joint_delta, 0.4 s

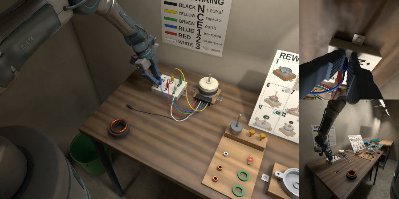R joints -18 76 65 -32 41 123, 707 124 867, 14 -32 -94, 98 17 8, 9. Torso joints 383. Camera 126 -402 1557, 48 50 -72, 65 -75 -8

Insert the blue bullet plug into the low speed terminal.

R500495511494493508492
